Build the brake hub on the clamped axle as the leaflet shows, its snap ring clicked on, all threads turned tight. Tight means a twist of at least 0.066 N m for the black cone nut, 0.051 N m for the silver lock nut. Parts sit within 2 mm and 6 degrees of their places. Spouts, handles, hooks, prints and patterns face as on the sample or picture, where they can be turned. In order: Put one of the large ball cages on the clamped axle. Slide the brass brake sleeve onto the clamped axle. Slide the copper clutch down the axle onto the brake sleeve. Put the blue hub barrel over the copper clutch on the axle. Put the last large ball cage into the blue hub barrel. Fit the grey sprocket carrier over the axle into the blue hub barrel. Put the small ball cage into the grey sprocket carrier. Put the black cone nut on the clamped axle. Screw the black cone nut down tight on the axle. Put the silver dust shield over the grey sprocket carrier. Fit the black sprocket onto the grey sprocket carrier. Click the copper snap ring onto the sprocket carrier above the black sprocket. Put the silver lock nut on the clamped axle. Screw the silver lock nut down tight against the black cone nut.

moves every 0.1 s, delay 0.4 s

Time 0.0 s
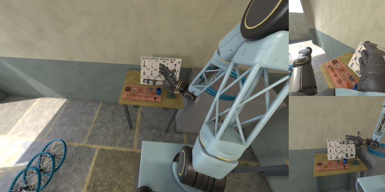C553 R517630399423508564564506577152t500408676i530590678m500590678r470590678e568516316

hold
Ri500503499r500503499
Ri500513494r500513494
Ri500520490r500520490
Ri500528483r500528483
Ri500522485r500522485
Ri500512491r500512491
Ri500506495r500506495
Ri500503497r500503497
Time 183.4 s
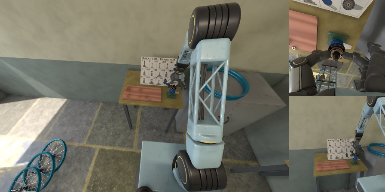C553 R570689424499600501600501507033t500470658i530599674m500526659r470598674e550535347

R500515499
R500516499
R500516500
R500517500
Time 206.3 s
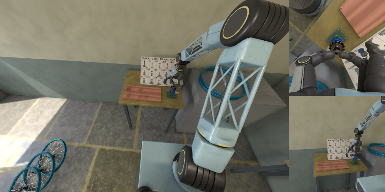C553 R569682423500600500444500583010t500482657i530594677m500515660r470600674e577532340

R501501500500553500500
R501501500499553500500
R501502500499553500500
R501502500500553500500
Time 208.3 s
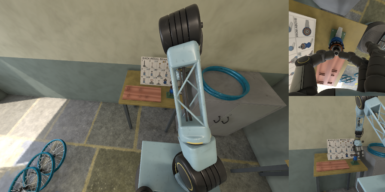C553 R570682423500600500505500400010t500481658i530594676m500514660r470595677e527538345

Rt500498500m500501500
Rt500497500m500502500
Rt500495500i500507497m500506500r500507497
Rt500497500i500518490m500507500r500517491
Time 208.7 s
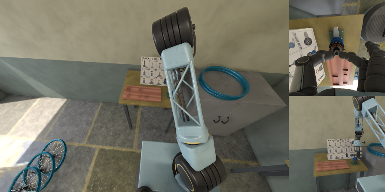C553 R570682423500600500478500402011t500481658i530594676m500515660r470595677e523540346

R500500500i500520489m500505500r500522486
R500500500500497500500i500518488m500501500r500519487
R500500500500490500500i500514490r500512491
R500500500500479500500i500509492r500508493
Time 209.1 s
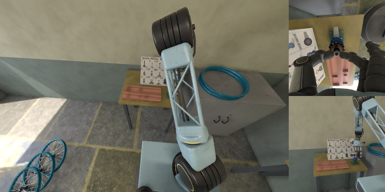C553 R570682423500600500479500402018t500477658i530598675m500519660r470598675e523540346

R500499500500465500500i500506495r500505496
R501499500500454500500r500504497
R501499500501448500500e529489495
R501500500501446500500
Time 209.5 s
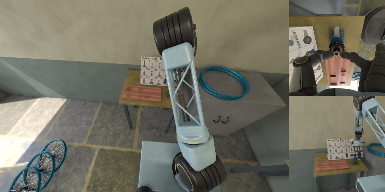C553 R570682423500600500488500401022t500476658i530620661m500521660r470620661e523540346

R500499500500446500500r500501499
R500499500500446500500
R500500500500447500500
R501500500501447500500
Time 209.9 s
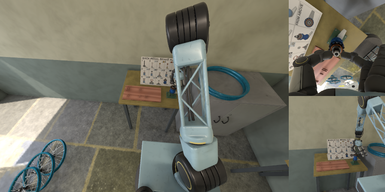C553 R570682423500600500550500413022t500476658i530624657m500521660r470624658e532536345

R501500500501446500500
R500500500500446500500
R500499500500447500500
R500499500500447500500
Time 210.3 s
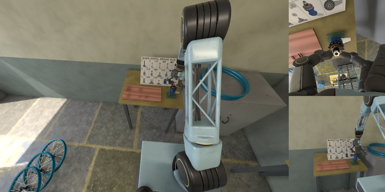C553 R570682423501600500596499471022t500476658i530624657m500521660r470623658e542533343

R501499500500446500500
R501500500500446500500
R500500500500447500500
R500500500500447500500
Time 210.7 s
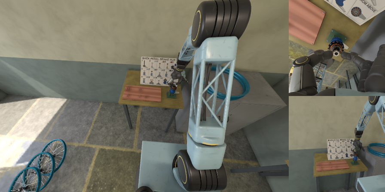C553 R570682423501600500585499552022t500476658i530624657m500521660r470623658e554531342

R500500500500446500500
R500500500500446500500
R500500500500447500500e529503498
R500500500500447500500
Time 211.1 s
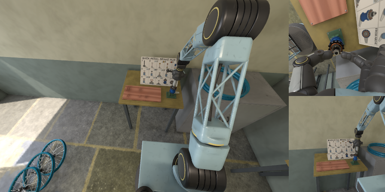C553 R569682423501600500535499594022t500476658i530624657m500521660r470623658e561531341

R501500500500446500500
R500500499500446500500
R500500499500447500500
R501500499500447500500
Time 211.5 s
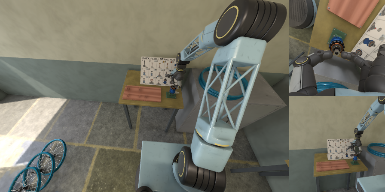C553 R569682423500600500462500592022t500476658i530624657m500521660r470623658e571532340

R501500500500446500500
R500500500500446500500
R500500500500447500500
R500500500500448500500
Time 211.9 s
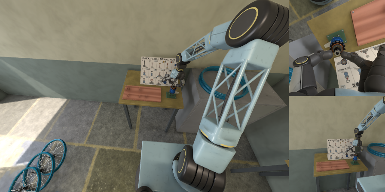C553 R569682423500600500409500541022t500476658i530624657m500521660r470623658e582533339

R500500500500448500500
R500500499500448500500
R500500500500449500500
R501500499500454499500
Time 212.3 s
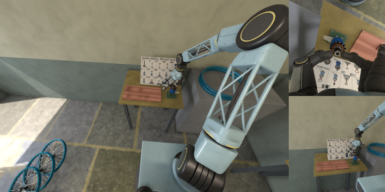C553 R569682423500600500405500468022t500476658i530624657m500521660r470623658e592537338

R500500500500462500500
R500500500500474500500
R500500500500487500500
hold
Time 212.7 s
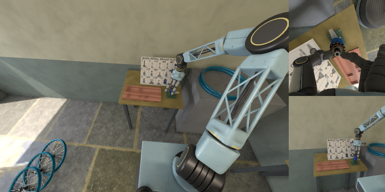C553 R569682423500600500450500413022t500476658i530624657m500521660r470623658e602541338

hold
Rt500503500m500497500
Rt500505500m500495500
hold
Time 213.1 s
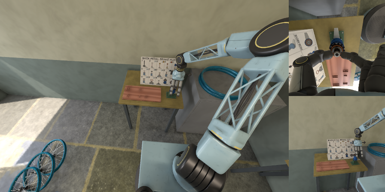C553 R569682423500600500480500402022t500476658i530624657m500521660r470623658e607544337

Rt500504500m500495500
R500500500t500503500m500495500
Rt500503500m500495500
Rt500504500m500501500
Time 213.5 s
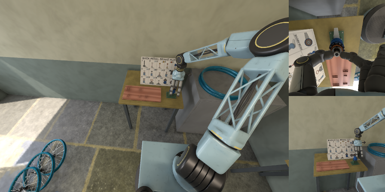C553 R569682423500600500479500402016t500479658i530624657m500518660r470623658e607544337

Rt500500499m500498499r500501499
Rt500501498i500497502m500495497r500499500
Rt500502498i500493506m500492496r500495504
R500500500500506500500t500503498i500493506m500491496r500492506
R500500501500518500500t500504498i500492506r500493505
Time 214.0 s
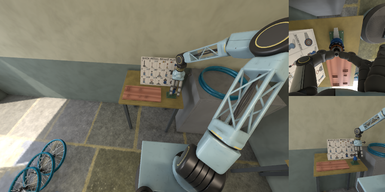C553 R569682423500600500479500402010t500482658i530624657m500515661r470623658e607544337

R500500501500531500500i500492506r500495503
R500500501500542500500i500492506r500499501e484491502
R500500501500549500500i500492505r500501499
R500501502500552500500i500492505
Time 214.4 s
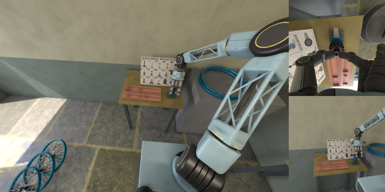C553 R569682423500600500477500403010t500482658i530619662m500515660r470615665e606544337

R500501502500553500500i500493504
R500501502500554500500i500492504r500503498
R501501503500554500500
R501501503500554500500i500494503
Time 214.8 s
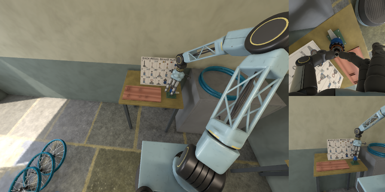C553 R569682423500600500431500427010t500483658i530610669m500515660r470606671e600540338

R502501503500554500500i500494502
R502501502500554500500
R502501501500553500500i500497501
R502501501500553500500
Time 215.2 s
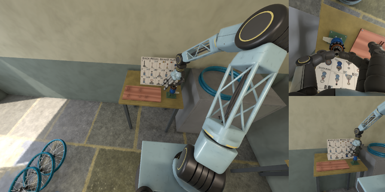C553 R569682423500600500400500493010t500483658i530600674m500516660r470604673e590536339

R502501500500554500500
R502501500500554500500
R502501500500554500500
R502501500500553500500
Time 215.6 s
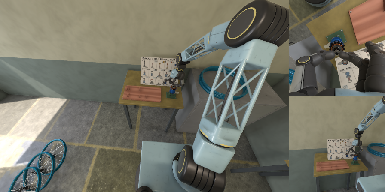C553 R569682423500600500421500562010t500482658i530594676m500515660r470604673e580533340

R502501500500553500500
R502501500499553500500
R501501499499554500500
R501502499500554500500
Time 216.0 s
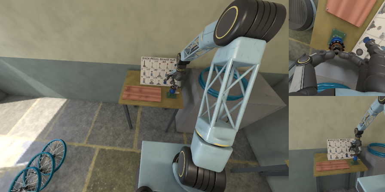C553 R569682423500600500484500599010t500482658i530594676m500515660r470604673e570532340

R501502499500553500500
R501502499500553500500
R500502500499553500500
R500502500500553500500
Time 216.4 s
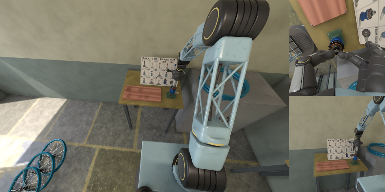C553 R570682423500600500555500584009t500481658i530594676m500514660r470604673e560531341

R500502500500553500500
R500502500500553500500
R500502500499553500500
R500502501499553500500
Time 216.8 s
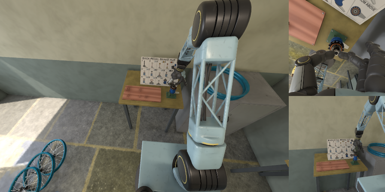C553 R570682423500600500597500524009t500481658i530594676m500514660r470604673e550532342

R500502501499553500500
R500502501499553500500
R500502501499553500500
R500502501499550499500
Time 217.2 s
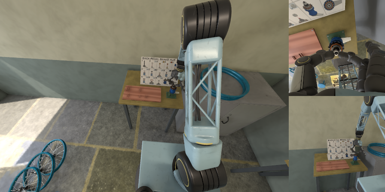C553 R570682423500600500588501453010t500481658i530594676m500514660r470604673e541533343

R500502501499545499500m500493497r500504497
R501502501500535500500t500502499m500497499r500502499e486508503
R501502501500523500500t500499500m500499500r500501500
R501502500500512500500m500501500
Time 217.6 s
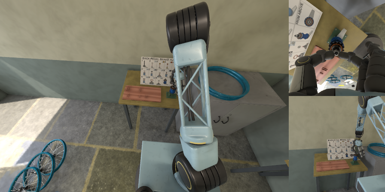C553 R569682423499600500533500406010t500481658i530594676m500514660r470604673e531537345

Rt500498500
Rt500498500m500501500r500500501
Rt500497500i500502499m500502500
Rt500496500m500505500r500501500
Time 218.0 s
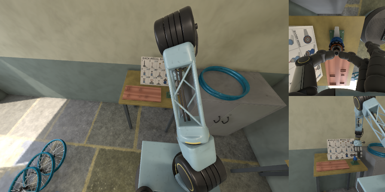C553 R569682423500600500483500401010t500482658i530594676m500515660r470604673e524539346

Rm500506500
Ri500508496m500504500r500506496
R500500500500498500500i500515492r500512492
R500500500500492500500i500517490r500511492
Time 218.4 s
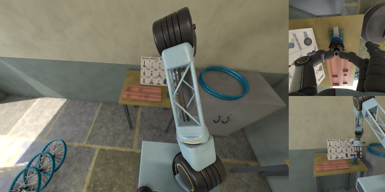C553 R569682423500600500479500402013t500479658i530594676m500516660r470605672e523540346

R500500500500482500500i500519488r500510493
R501500500500467500500i500515490r500509493
R501500500500454500500i500510492r500508493
R500499500501448500500
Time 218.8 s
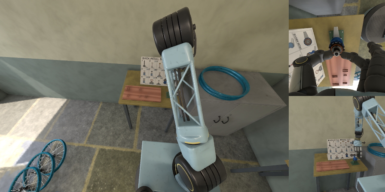C553 R569683423500600500480500402021t500477658i530602672m500521660r470609669e523540346

R500499500501447500500i500504497
R500499500500447500500r500502498
R501500500500447500500i500504496
R501500500500447500500t500501500i500501499
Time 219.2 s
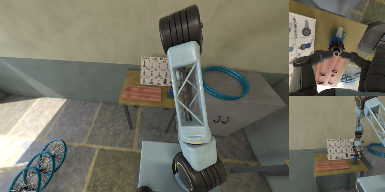C553 R570683423500600499521499402022t500476658i530622660m500521660r470621660e529538345

R501499500501448500500
R500499500500448500500
R500500500500447500500
R500500500500447500500
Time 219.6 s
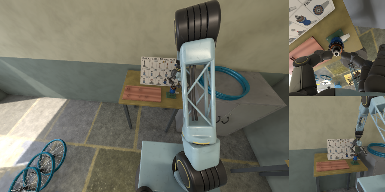C553 R570683423500600500587499450022t500476658i530625657m500521660r470624657e541534344

R501499500500448500500
R500499500500448500500
R500500501500447500500
R500500500500447501500e529499497
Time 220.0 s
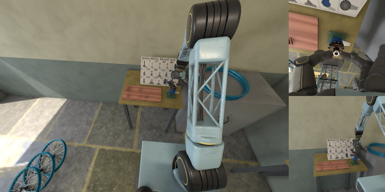C553 R570683423501600500599499513021t500477658i530624657m500521660r470625657e548532343

R501500500500447501500
R501500500500448500500
R500500500500448500500
R499500500500448500500
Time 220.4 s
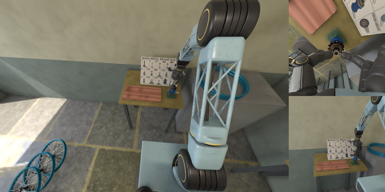C553 R570683423501600500565499576021t500477658i530624657m500521660r470625657e557531342

R501500500500447500500
R500500500500447500500
R500500500500447500500
R500500499500448500500
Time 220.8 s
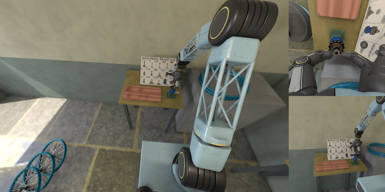C553 R569683423500600500497500600021t500477658i530624657m500521660r470625657e568532341

R501500499500448500500
R500500500500447500500
R500500500500447500500e529509498
R500500500500454500500
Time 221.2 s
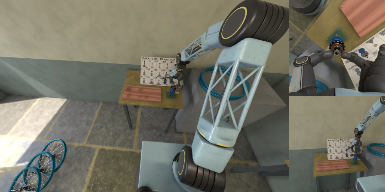C553 R569683423500600500430500571021t500477658i530624657m500521660r470625657e577533340

R501500499500463500500
R500500500500477500500
R499500500500490500500
R500500500
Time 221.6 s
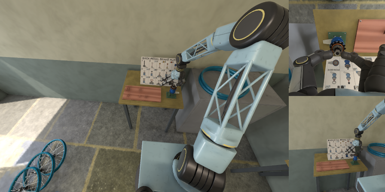C553 R569683423500600500400500496021t500477658i530624657m500521660r470625657e590536339

hold
Rt500504500m500496500
hold
Rt500504500m500496500
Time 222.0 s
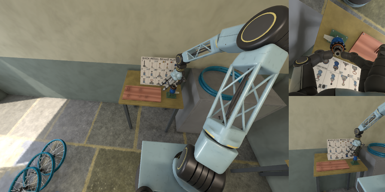C553 R569683423500600500405500469021t500477658i530624657m500521660r470625657e593537339

Rt500504500m500501500
Rm500501500
Rt500503500
Rt500504500
hold
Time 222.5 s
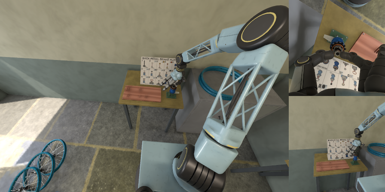C553 R569683423500600500405500469015t500480658i530624657m500518660r470625657e593537339

Rt500504500
Rt500499500m500499500
Rt500500499i500498502m500496499r500497502
Rt500501498i500493506m500495498r500493506
R500500500500508500500r500493506
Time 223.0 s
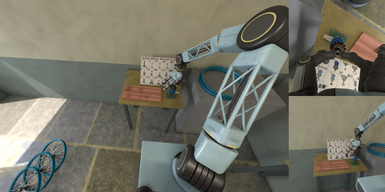C553 R569683423500600500405500469011t500485658i530624657m500519660r470625657e593537339

R500500500500520500500i500493506r500494505
R500500500500534500500t500503498i500494505m500496498r500492506
R500500500500545500500i500494504m500495498r500492506
R500500501500551501500i500496503m500494498r500492505
R500500501500553501500t500504498i500497502r500492505
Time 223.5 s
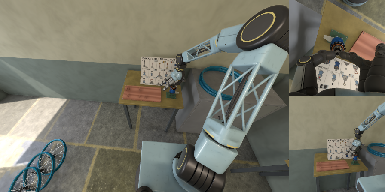C553 R569683423500600500402500481010t500485658i530618663m500518659r470618663e591537339

R500500501500553500500i500493504m500494497r500492505
R500500501500553500500i500494504r500492505
R500501501500553500500i500493504r500492504
R500501501500553500500i500493504
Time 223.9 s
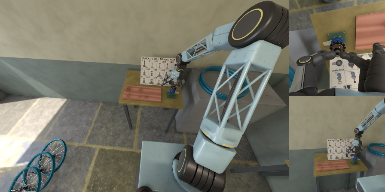C553 R569683423499600500407499538010t500485657i530613667m500518659r470609669e585535339

R500501501500552500500i500495503r500496502
R500501501500552500500i500495503m500494498r500496502
R501501502500553500500
R501501502500553500500
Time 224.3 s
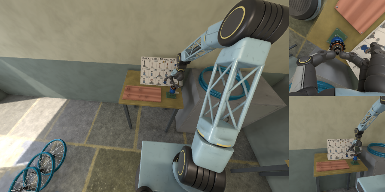C553 R569683423500600500457500590010t500484658i530605671m500517659r470599674e575532340

R501501502500553500500
R501501501500553500500
R501502501500553500500m500496498
R501502501500553500500
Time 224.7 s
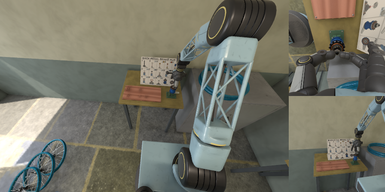C553 R570683423500600500529500596010t500483658i530600675m500516659r470595676e565531341

R501502501499553500500
R501502501499553500500
R501502501500552500500
R502502501500552500500
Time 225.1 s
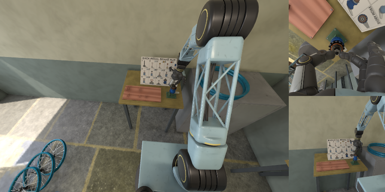C553 R570682423500600501586500551010t500483658i530599675m500516659r470595676e555531342

R502502501499553500500
R502502501499553500500
R502502500499553499500
R501502500499553500500
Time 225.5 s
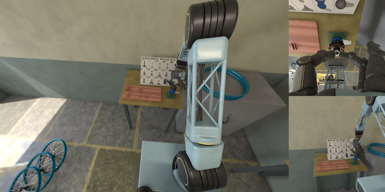C553 R569682423500600500598500480010t500483658i530599675m500516659r470595676e545533343

R501502499499553500500e478509504
R501502499500550500500
R501502499499545500500
R501502499499536500500t500503499m500498499
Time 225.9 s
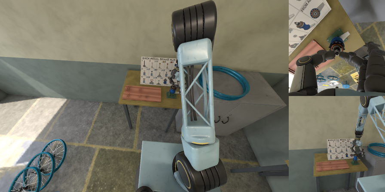C553 R569682423500600500559500419010t500483658i530599675m500516659r470595676e535535344

R501503499499524500500t500500499m500499500
R501502498500513500500t500499500m500501500
Rt500498500
Rm500502500
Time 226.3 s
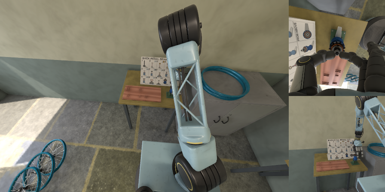C553 R569682423500600500496500400010t500484658i530599675m500517659r470595676e527538345

R500502499t500498500m500502500
Rt500495500m500504500
Rm500502500
R500500500500499500500
